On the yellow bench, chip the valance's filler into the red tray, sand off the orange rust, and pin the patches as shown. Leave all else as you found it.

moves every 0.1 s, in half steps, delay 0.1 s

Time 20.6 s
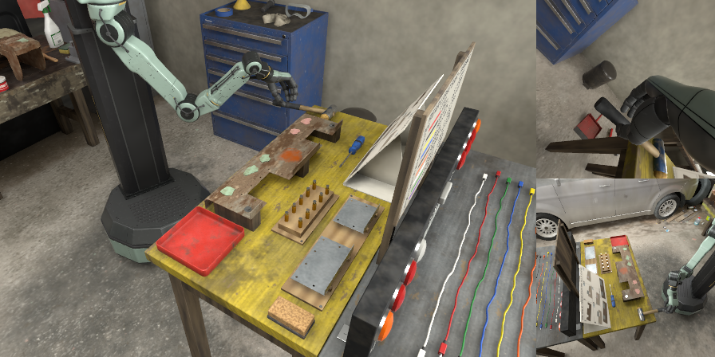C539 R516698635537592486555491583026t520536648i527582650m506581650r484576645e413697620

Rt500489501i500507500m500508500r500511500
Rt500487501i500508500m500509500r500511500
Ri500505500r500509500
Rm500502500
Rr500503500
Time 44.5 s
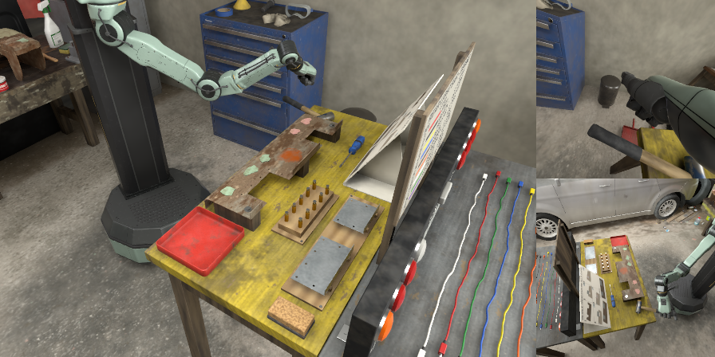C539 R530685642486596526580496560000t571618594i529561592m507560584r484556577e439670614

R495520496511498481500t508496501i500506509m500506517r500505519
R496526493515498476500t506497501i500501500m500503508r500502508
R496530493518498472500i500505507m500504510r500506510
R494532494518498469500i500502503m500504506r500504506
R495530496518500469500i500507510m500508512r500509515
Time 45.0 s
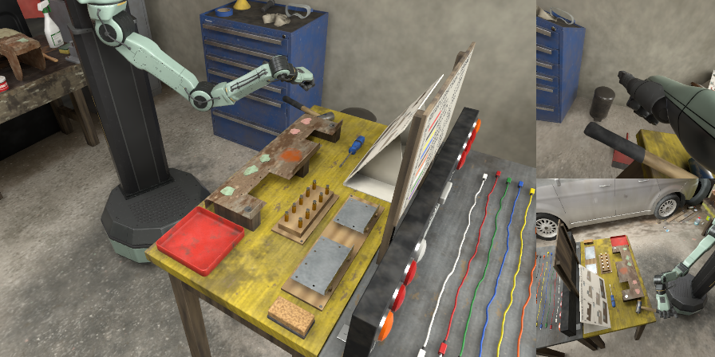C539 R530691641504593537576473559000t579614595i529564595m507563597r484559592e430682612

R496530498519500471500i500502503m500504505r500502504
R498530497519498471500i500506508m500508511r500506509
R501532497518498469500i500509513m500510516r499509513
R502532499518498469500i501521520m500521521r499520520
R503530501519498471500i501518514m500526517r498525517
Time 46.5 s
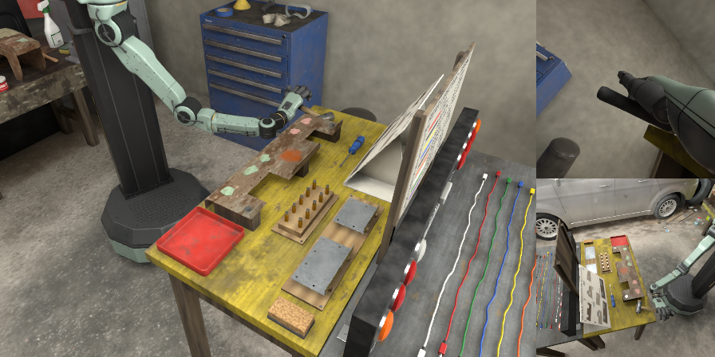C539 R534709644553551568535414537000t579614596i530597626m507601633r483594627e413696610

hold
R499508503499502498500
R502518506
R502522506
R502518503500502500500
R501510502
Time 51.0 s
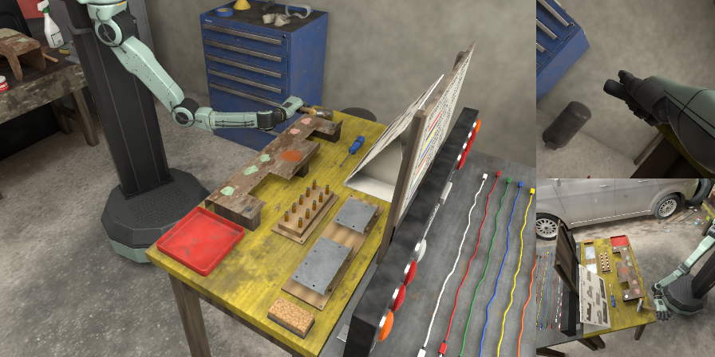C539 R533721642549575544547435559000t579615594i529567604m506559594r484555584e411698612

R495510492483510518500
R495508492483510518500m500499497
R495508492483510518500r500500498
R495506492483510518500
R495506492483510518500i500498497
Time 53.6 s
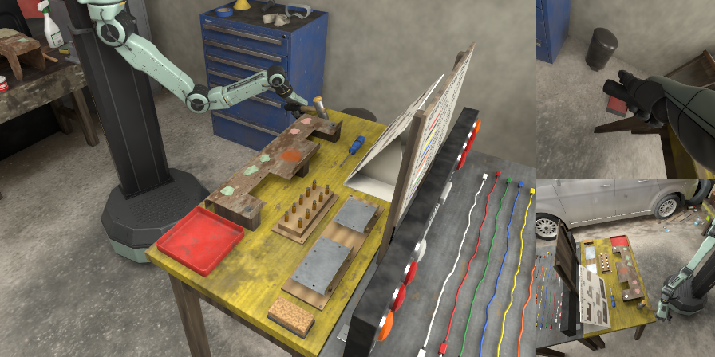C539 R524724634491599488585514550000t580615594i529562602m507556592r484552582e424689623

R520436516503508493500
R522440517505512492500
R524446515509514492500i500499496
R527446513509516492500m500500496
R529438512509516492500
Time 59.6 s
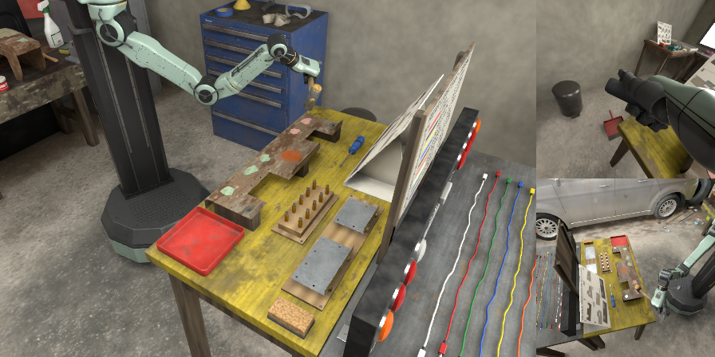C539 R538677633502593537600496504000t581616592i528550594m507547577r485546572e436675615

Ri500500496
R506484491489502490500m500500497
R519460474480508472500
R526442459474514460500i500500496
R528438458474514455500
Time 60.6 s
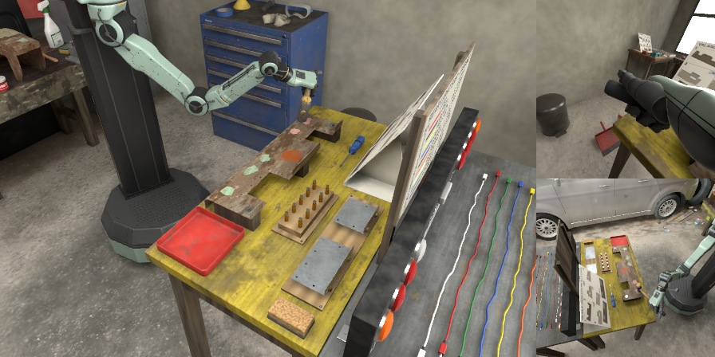C539 R540688630521589540598481489000t580614595i528549595m507546576r485545569e424688615

R495506503505502504500t500497503
R459650540543502537500t500498503i501500495m500501497
R498522504502500503500m500501497r500501498
R538348459455500467500t500499501
R504464491496500493500i500500495r500502496
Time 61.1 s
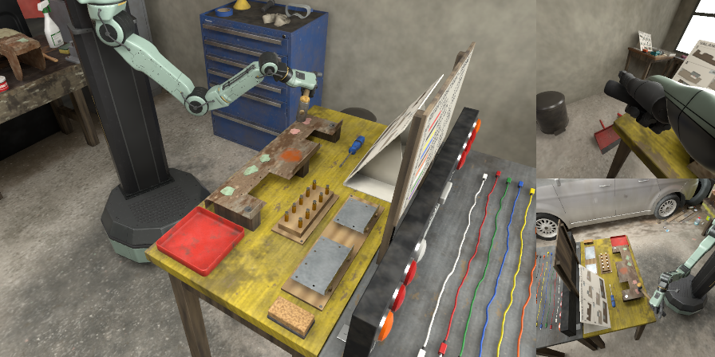C539 R542684629524591535597478490000t577617593i529548592m507545575r484543569e426686616

R455644538543502537500t502497503
R488564515513500513500i500500495m500501497
R539354461457500466500t501498502r500501498
R514428484485500484500r499502496
R458628534538502533500t501497503
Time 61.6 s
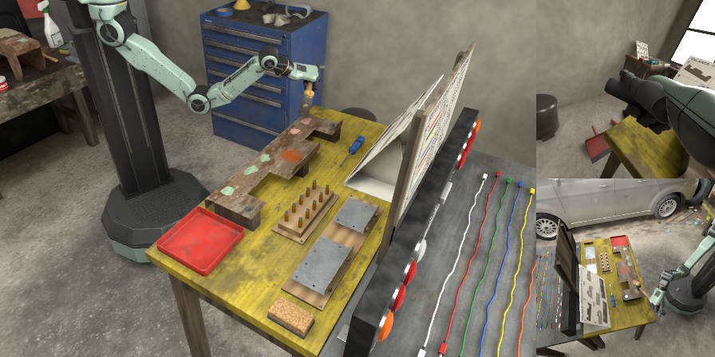C539 R545675626532591528595469493000t578617592i529547591m507544573r485543567e429684615

R476600525524500523500i500500495m500501497
R534380468461498473500
R524398475474500478500t500499502r500502497
R467592526529502527500t502497503
R467626533533502529500i500500495m500501497
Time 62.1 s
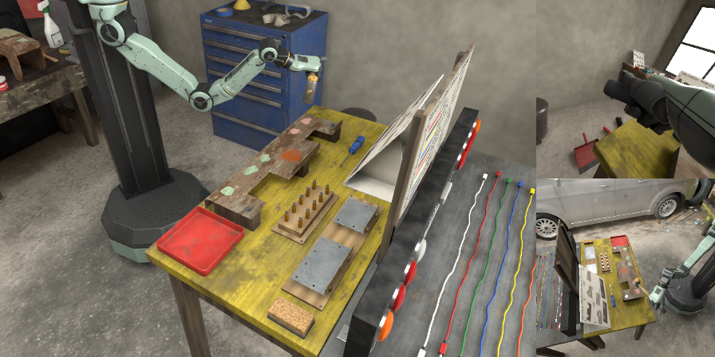C539 R545672625532591528595469493000t578616593i528545589m507544571r484543564e430682615

R525424479474500481500
R531376471466498472500m499501497r500502498
R478548514516500514500r500502496
R459642536538502533500
R509476492488502493500i500501495m500501497
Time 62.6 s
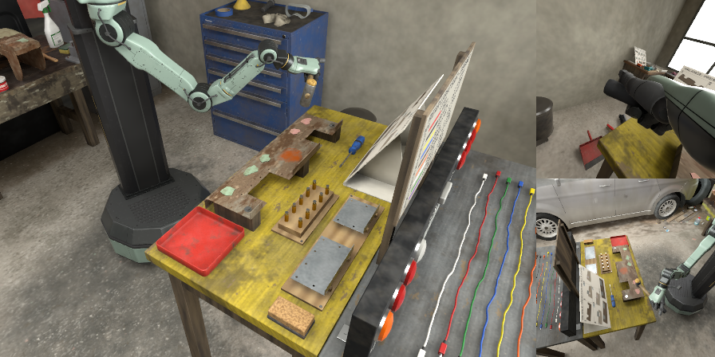C539 R542680628526590535597476491000t579616593i528544588m507543570r485542563e427685615

R535358466459500469500r499502498
R492504503502500503500
R456650540540502536500i500500496
R498524504502502503500i500500496r500502498
R539348461455500467500t498500502r500502498
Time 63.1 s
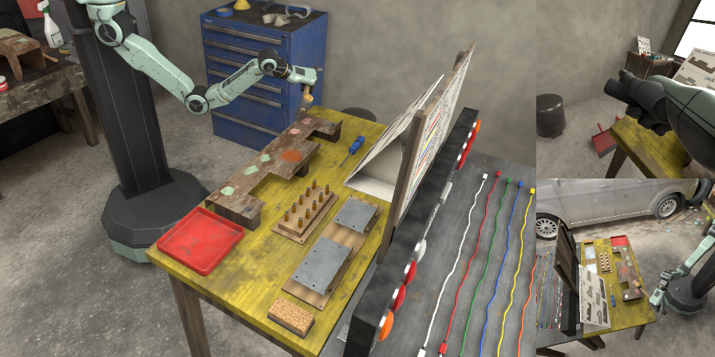C539 R540688630521589541598482489000t580615593i528544588m507542569r484541561e424688615

R506464494493498493500t500498503r500502496
R456652542544502539500
R490604547524502523500i500501495
R547424522475500483500t498500502r499502498
R545406514479498478500
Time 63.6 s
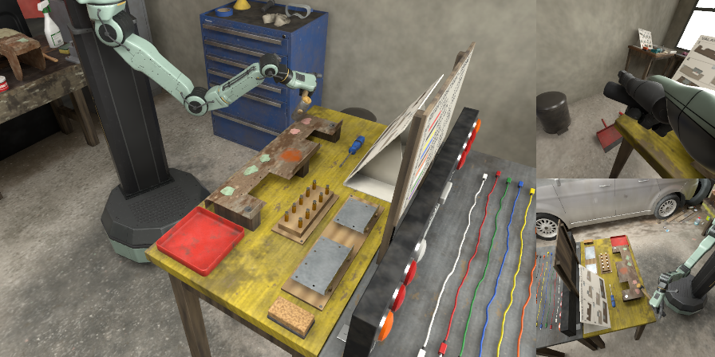C539 R541688631520590538598483489000t579615594i528543587m507542568r485540559e426686616

R514448500489500490500t500499502
hold
hold
R499496503
hold
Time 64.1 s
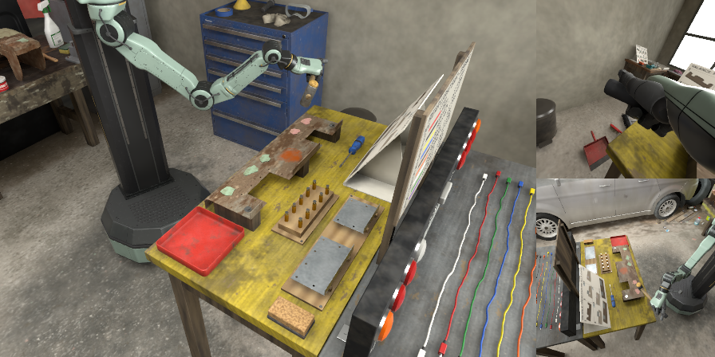C539 R548677632529590532596472491000t580615593i528544586m507542568r484540560e430682618

R497492499492500503500
hold
R503484493490500495500
R509460480483502477500
R513438468480502465500
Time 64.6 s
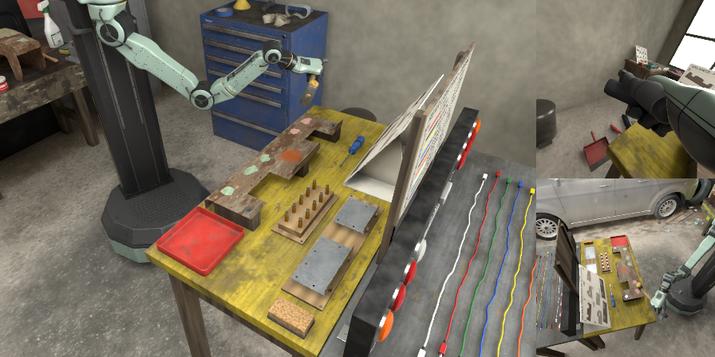C539 R548675632531590532595470491000t580615593i528544586m507542568r484540560e430682618

R515432464480502461500
R500506481498504482500
R469656518539502525500r500503497
R466672529543500534500
R506468494484500494500
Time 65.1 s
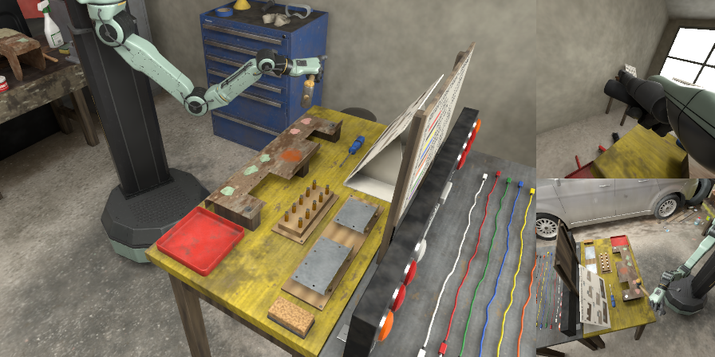C539 R548680628545581537589457485000t580615593i528543586m507542568r484540559e422690616

R528358480460500471500t496501500
R497508502507500503500t500498503
R465654527544500536500t501498503
R498518501504500502500
R532346472458500468500t499500501i501501493
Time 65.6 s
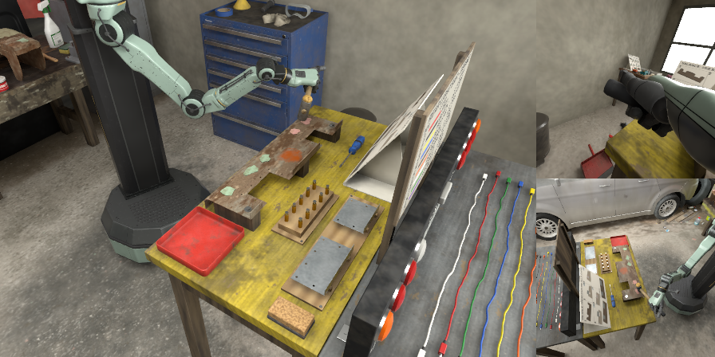C539 R547687630541582540591463484000t578616594i528543588m507541568r485541558e420692616

R506468494497500492500
R463654531547500536500t501497503
R493602538527500521500
R545424526479502485500t500499502
R546412520483500477500t499500501
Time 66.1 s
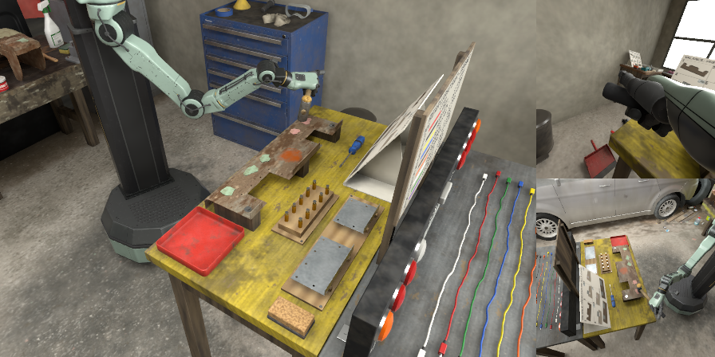C539 R547686631540584537592463485000t578616594i528542586m507541568r485540558e421691618

R513448506t501498502
hold
R498492497
hold
hold
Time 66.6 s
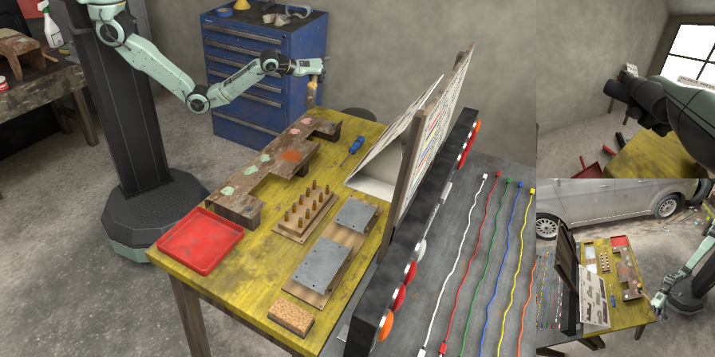C539 R554675633549581533587453487000t578617593i528543586m507541568r484541559e425687619

hold
hold
R487470442485508495500
R475446383479516490500
R467434360478518488500
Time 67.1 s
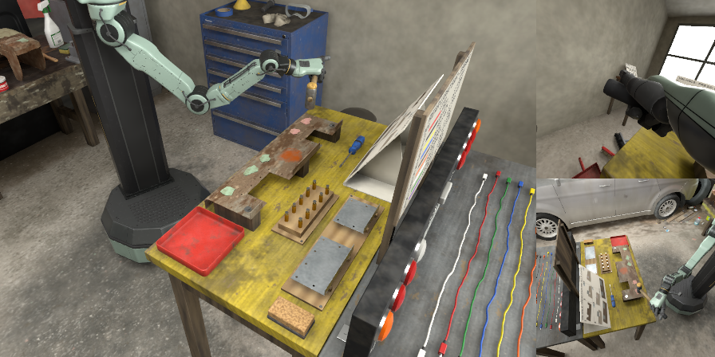C539 R553673629551580530586451485000t578617592i528543586m507541568r484541559e424688618

R466462377487516494500
R462594448523510521500
R457706518555502541500
R489566512511500514500
R525354472454502477500t499500501
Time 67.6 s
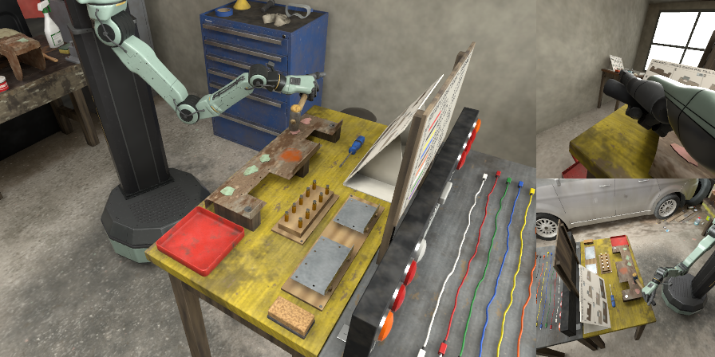C539 R543686608549580536587460470000t578616594i528542589m507541569r485541558e415695610

R516438485489500486500t499499502
R471636525549498525500t502497503
R481596519531500516500i500501495
R523372473462504477500t501498502
R521408482482500479500t499500501
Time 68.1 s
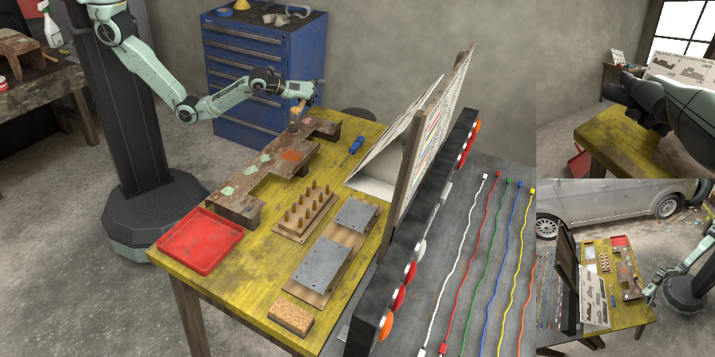C539 R543684608547582531588461472000t578616594i528542586m507541569r485541558e416694610

R477600520538498519500t502497503
R473626524538500523500
R515414483473502484500
R524382478471500476500t498500501
R488550510523500509500t502497503
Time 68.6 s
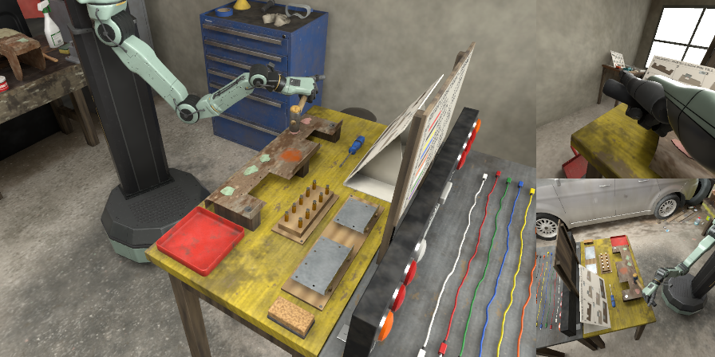C539 R545678606552581527585454474000t577617592i528542585m507541569r484541559e418693610

R469642529545500526500
R506470494488502493500
R527364476462500474500t497501501i501501493
R499510503510500501500t501498503
R467650530549500528500t501497503
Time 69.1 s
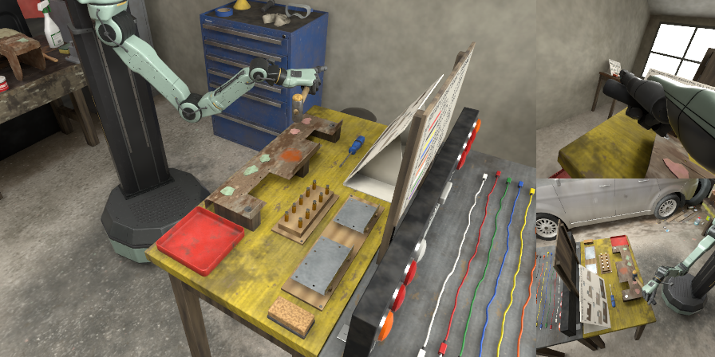C539 R547671605556580523583449477000t578617592i528542585m507541568r485541559e420691609

R497514502503500501500
R528352473458502475500t498500501
R507474493500500493500t501498502
R467650530552498529500t503497503
R488558510517500508500
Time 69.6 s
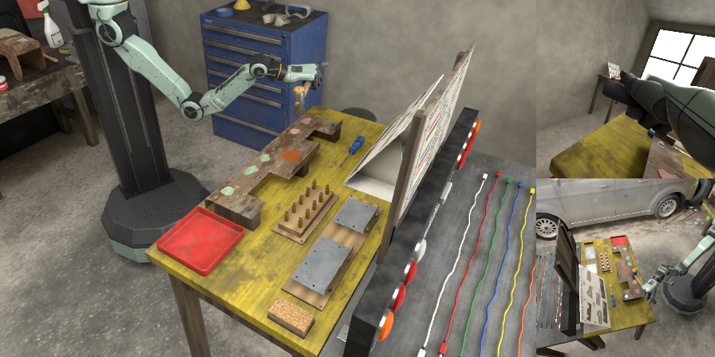C539 R546674606553581526584453475000t577617593i528542585m507541568r485541558e419691609

R528352470457502473500t500499501
R516438485490500485500
R470634527549498525500t502497503
R480596520531500516500i500501495
R522374474463504476500t502498502
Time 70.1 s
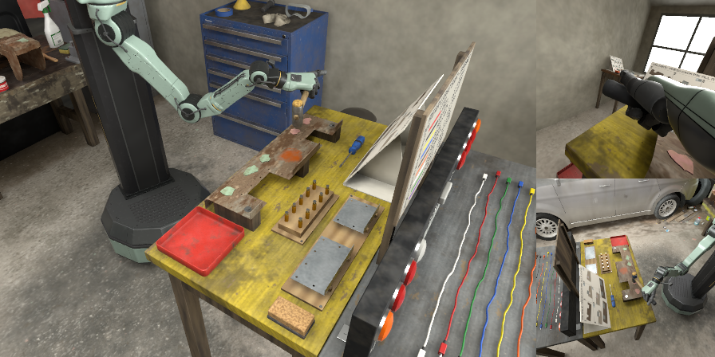C539 R543685608548580536587461471000t577617593i528541586m507541568r485541558e416694609

R521408484482500479500t500500501
R477600520536498520500t502497503
R473626524538500523500
R515416483473502484500
R525382479472502475500t498501500
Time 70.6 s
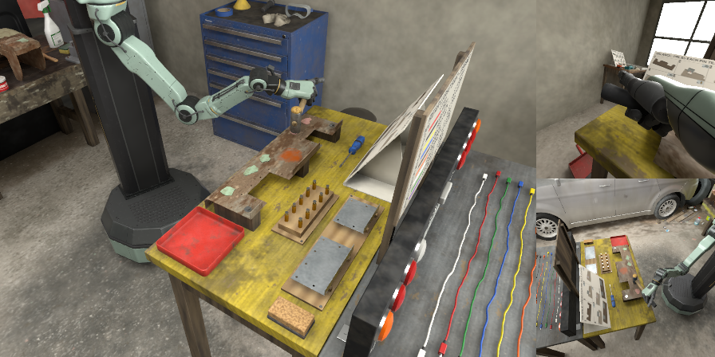C539 R543685608547582534588461471000t579615595i528541586m507541569r485541558e416694610

R486552511524500511500t502497502
R469642529543500527500
R507468493488502493500
R527364476464502473500t497501500
R499510503512500500500t501498503
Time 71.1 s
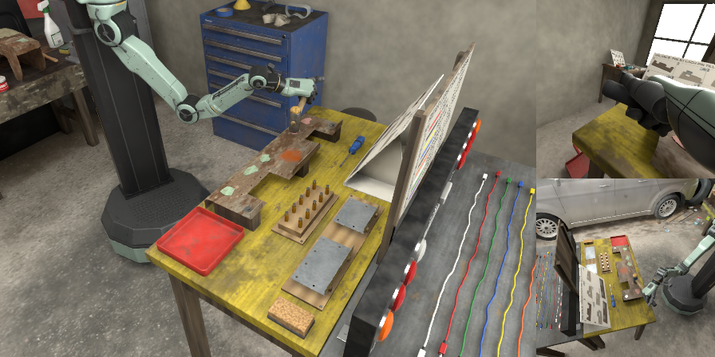C539 R544680607550582529586457473000t577617592i528542585m507541569r485541559e418693610

R467652530549498528500t502497503
R497514502503500501500
R527354471459504474500t499500501i501502492
R507472493502502492500t501498502
R467650530552498529500t502497503
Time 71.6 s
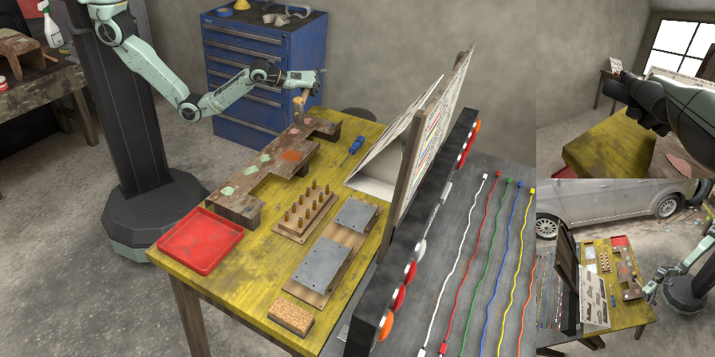C539 R547671605555580523583449476000t577617593i528541585m507541569r484541559e420691610

R488560510517500508500
R527356471458502472500t500500501
R516440488492500484500
R470634527549500525500t502497502
R480596520530500517500
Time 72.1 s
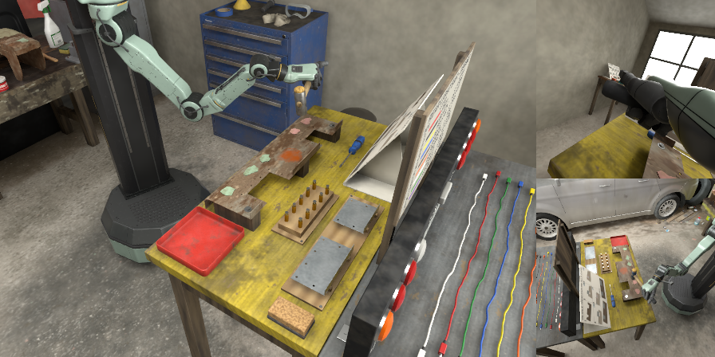C539 R546672605554580525584451476000t579616593i528541585m507541568r484541558e420691609

R524374475462502477500t500499502
R523410480482502479500t499500501
R477598520538500519500t502497503
R475648542548500526500
R528480532494502494500
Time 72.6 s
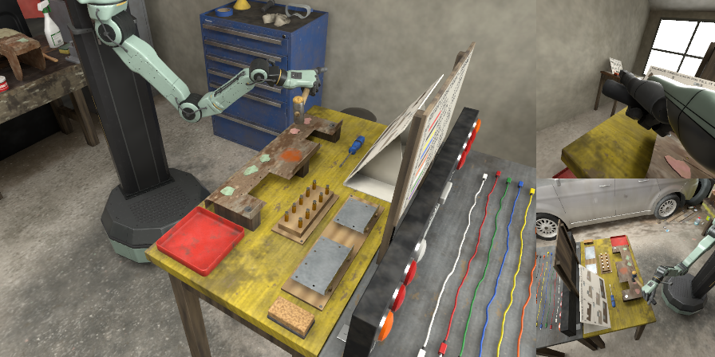C539 R544683607549580535587460471000t578616593i528541585m507541568r485541558e417694609

R548414526483502480500t497502500
R528434511490500485500t500499502
Rt501498503
hold
R500494500497502499500
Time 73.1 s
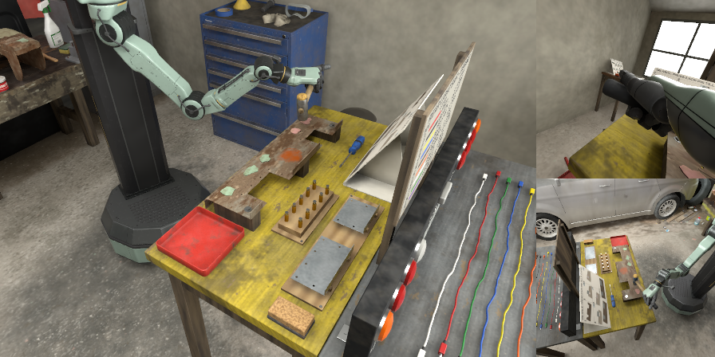C539 R550675612554580528584453474000t579616593i528542585m507541568r485541558e421690612

R501496502
hold
R495492489
R492490469494504502500
R489486445494508502500
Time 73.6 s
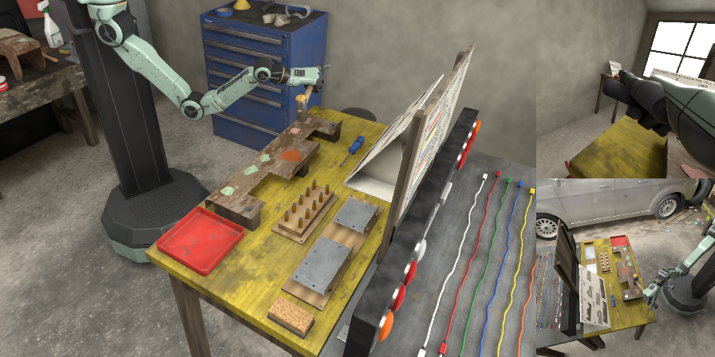C539 R550674611555578529583452472000t580616593i528542585m507541568r485541558e420691612

R485480424490512504500
R482476412487512506500
R478476410487512506500
R475478409487514506500
R473476410487514506500
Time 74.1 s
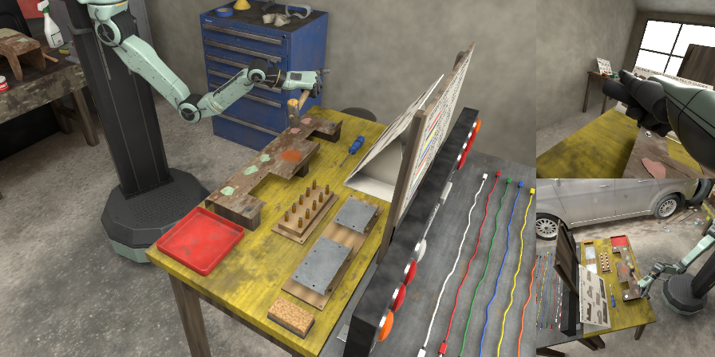C539 R546670590558579522580451465000t580616593i528542585m507541568r485541558e420690604

R470476412487514506500
R467478414489514505500
R464478414490514506500
R464478414488514508500
R467480426488512508500
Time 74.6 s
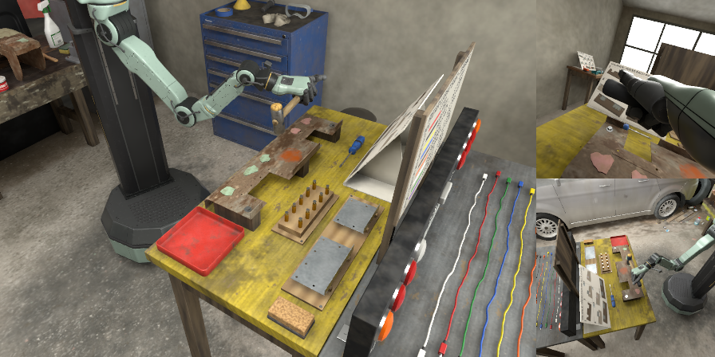C539 R537665565559580511575451456000t580616593i528542585m507541568r485541558e418689595

R472484445490510506500
R481488467
R492492488
hold
R498498501493502507500
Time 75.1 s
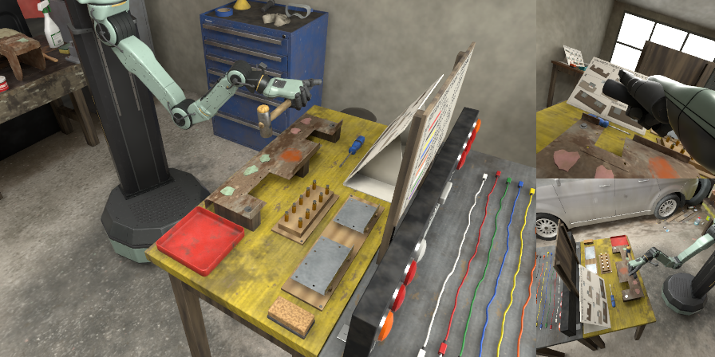C539 R531662551559581505572450452000t580616593i528542585m507541568r485541558e416688590

hold
R498496501493500507500
hold
hold
hold
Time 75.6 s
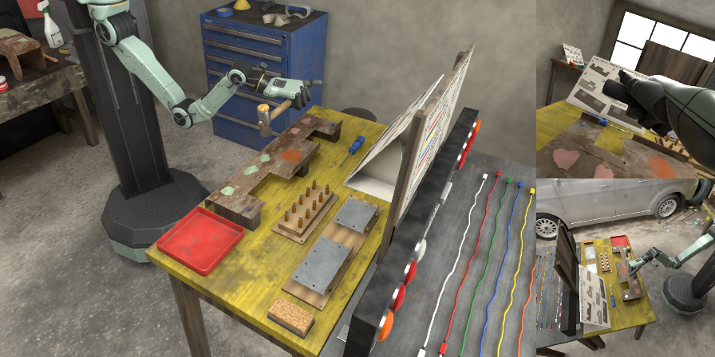C539 R531662551558582504573451452000t580616593i528542585m507541568r485541558e417687590

R485622536538498518500
R472724563575498528500
R490576518521500510500t499499502
R514356458450502489500t498500501
R509440477488500489500t499499501
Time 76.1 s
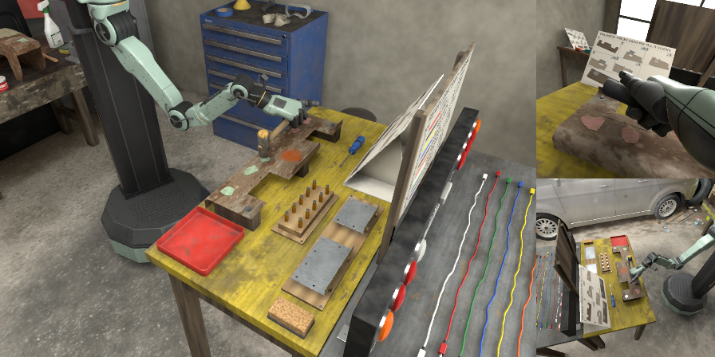C539 R529679557549585517577466447000t577617594i528542585m507541569r484541559e412692593

R480634539555500512500t502497502
R487598527535502506500
R515374464458502486500
R514408474476500485500t500499501
R482600528541500509500t502497503
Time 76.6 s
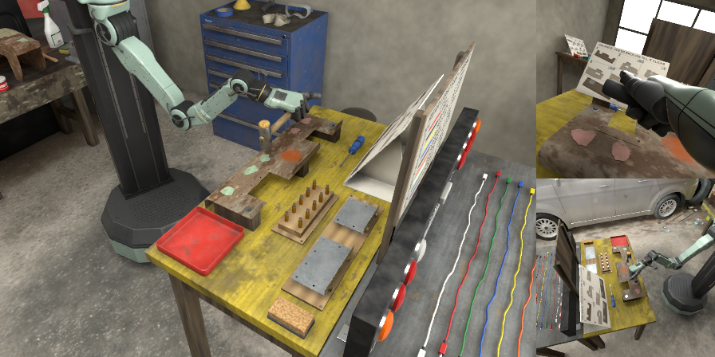C539 R531670554554583511575458449000t577616593i528542585m507541569r485541558e414690592

R482626535543500511500t502498502
R511418476470502491500
R517384468466500484500t499500500
R489554516527500504500t502497503
R479642542549500514500
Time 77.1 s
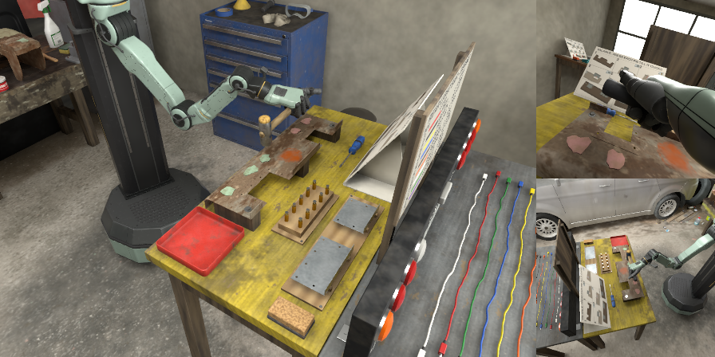C539 R530673555553584515576461448000t577617593i528542585m507541568r485541558e415689591

R505468490486502497500
R518366462459502484500t497501500
R497512502512500497500t501498503
R476650544555500515500
R498516504503502501500
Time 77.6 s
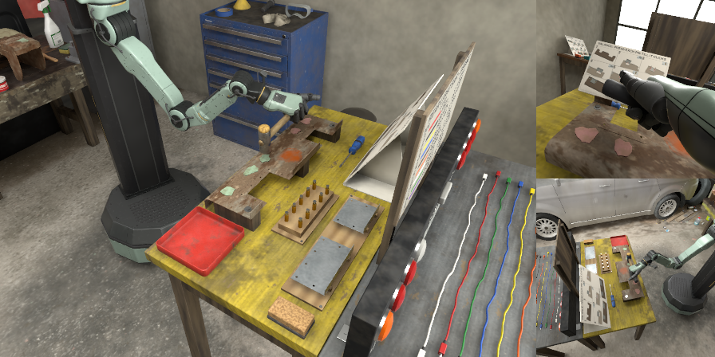C539 R528683558549583525578471444000t578616593i528542585m507541568r485541558e413691591

R519356459453502485500t498500500
R504474491499502491500t500498502
R476648544558500513500t502497502
R492560517519500504500t504497502
R517356460453502485500t501499501
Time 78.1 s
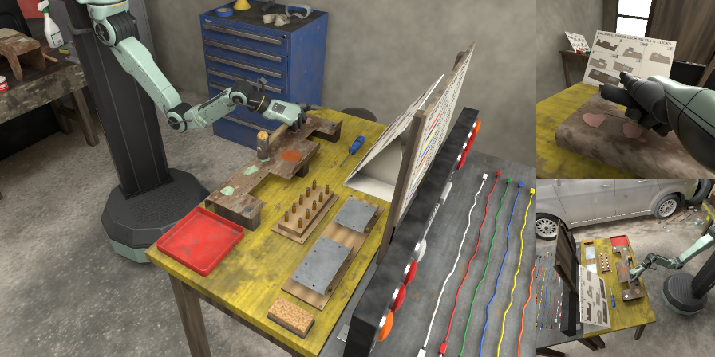C539 R527686559546585525578474444000t577615595i528541588m507541569r485541558e410693593

R511440481487500487500
R480632539552500512500t502497503
R487596527533502507500t502498502
R515376464458502486500t501499502
R516408473476500485500t499500501
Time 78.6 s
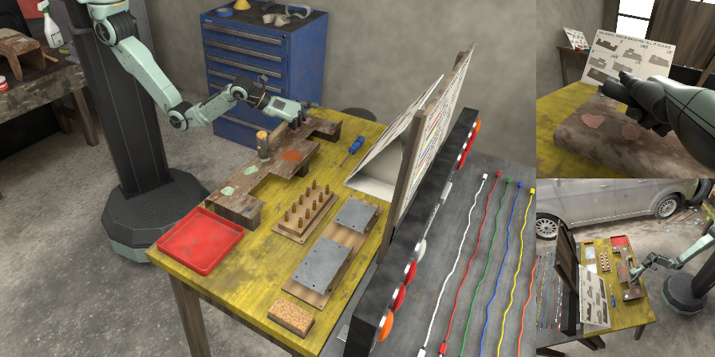C539 R529681558549585519577468445000t578617593i528542585m507541569r484541559e412692593

R482596528541500509500t501498502
R480624536544500513500
R511418476470502491500
R520384468465500482500t499500500
R491552515524500504500t502497503
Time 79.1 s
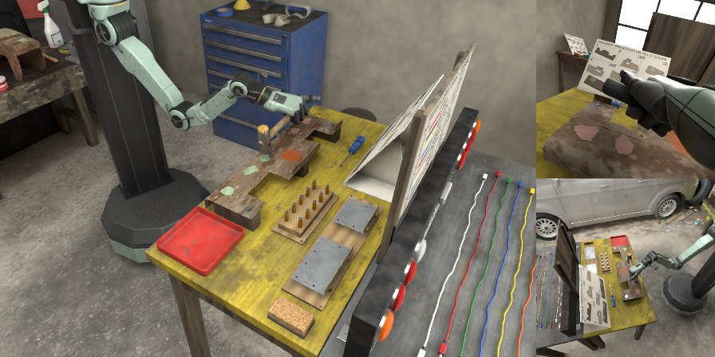C539 R531672554554583513575460448000t578617593i528542585m507541568r485541559e413691592

R479640542550500515500
R505468492488502496500
R518366465459500484500t499500500
R498512504511500498500t501497502
R479650545555500515500
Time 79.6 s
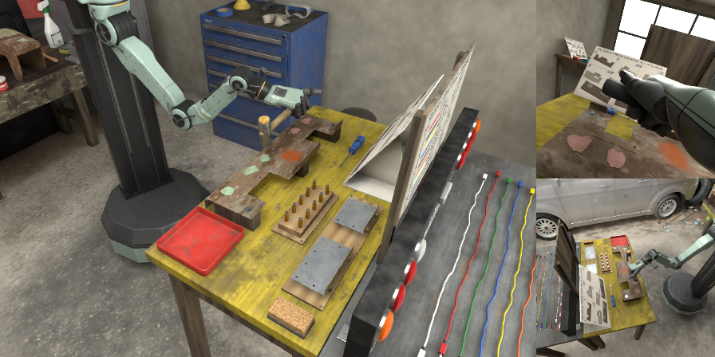C539 R530671554553583513576460448000t577617593i528542585m507541568r485541558e415689591

R498516504503502501500
R517354460453502485500t499500501
R506474491499500491500t501499503
R478650543556500514500t502498503
R492560517519502504500
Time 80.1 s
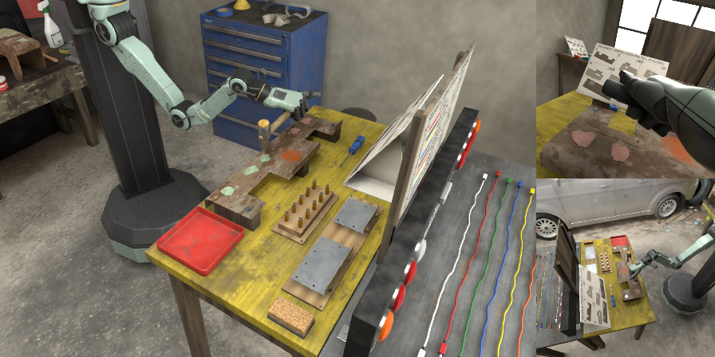C539 R529681557550584522577469445000t579616593i528542585m507541568r484541558e414690591

R518354462453502485500t498500501
R511440481487500487500
R479634537552500512500t502497502
R487596527533500507500
R516374466456502488500t502498502
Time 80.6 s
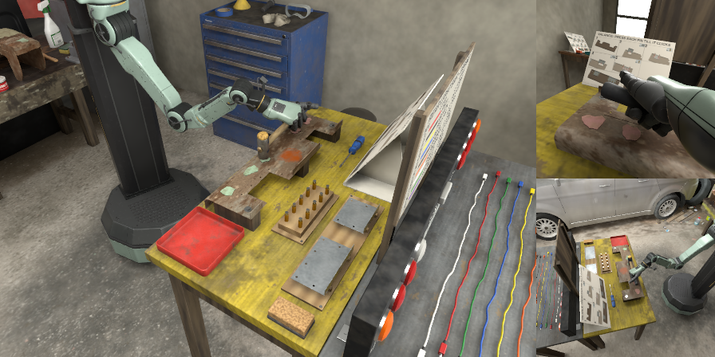C539 R527687559547585525578474443000t578616594i528542588m507541569r485541558e411693593

R517408475476500485500t500499501
R483598530544500505500t502497503
R487646554552500512500
R525480532493502497500
R542414518478500483500t498501500i501501492
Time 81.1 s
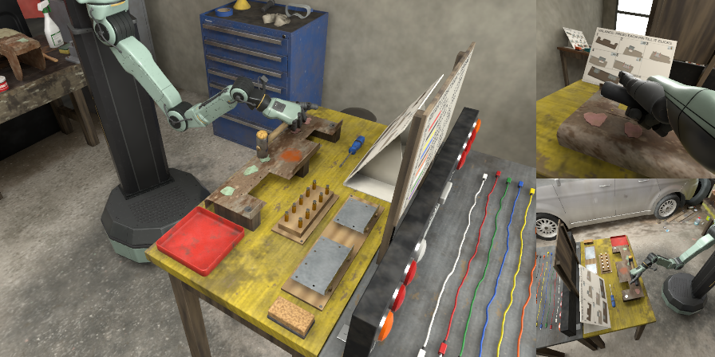C539 R528685561546585524578474443000t578615595i528542586m507541568r485541558e411693593

R524436504487500487500t501498502
R500474500497500495500
R496490500
hold
hold
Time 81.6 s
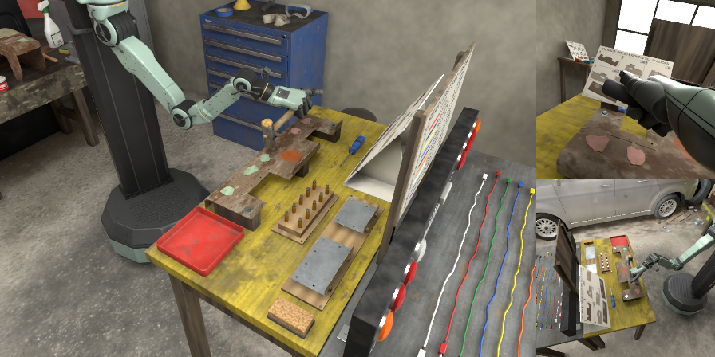C539 R534675562554582518575462445000t578616593i528542585m507541568r485541559e415691595

hold
hold
R495490484493502504500
R490484466493504504500
R482476450490504504500
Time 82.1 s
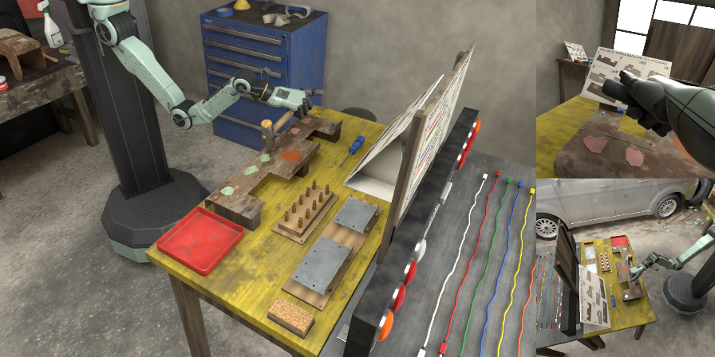C539 R533674559555581518574462444000t578616593i528542585m507541568r485541559e415691594

R476470437487504506500
R476466432483506511500
R476468432481506512500
R472470435483506511500
R471468436485506510500
